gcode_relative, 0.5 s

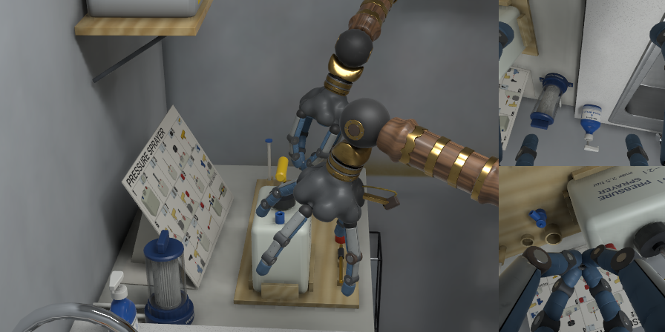R 599 172 230, 28 30 -91, 52 75 40, 5, tips 0 -13 178, 13 0 179, 0 12 179, -12 0 179. L 402 543 268, 36 5 -93, -91 23 -35, 195, tips 0 110 179, 110 0 179, 0 -110 179, -110 0 179. Base. Camera -191 1672 1084, 47 -76 -45, -86 -52 -3

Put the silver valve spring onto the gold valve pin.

T1 G91 G1 X13.8 Y50.3 Z30.2 A-3.6 B11.6 C13.4 S0.0
